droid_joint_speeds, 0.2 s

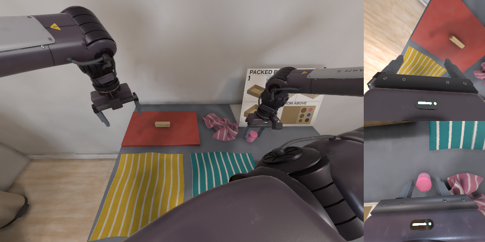R joints 28 122 -52 117 -64 20 -53, 249 -517 45, -9 5 -99, 48 88 0, 56. L joints 126 3 -114 76 -78 40 160, 512 -10 198, 0 0 -100, 0 -100 0, 110. Torso joints 626. Base. Head -30 48. Camera 122 -42 535, 58 -33 -75, -50 -87 0

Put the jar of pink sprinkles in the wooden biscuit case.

[0.00, 0.00, 0.00, 0.00, 0.00, 0.00, 0.00, 0.52, 0.00, 0.00, 0.00, 0.00, 0.00, 0.00, 0.00, 0.00, 0.000, 0.000, 0.000, 0.00, 0.00, 0.00]
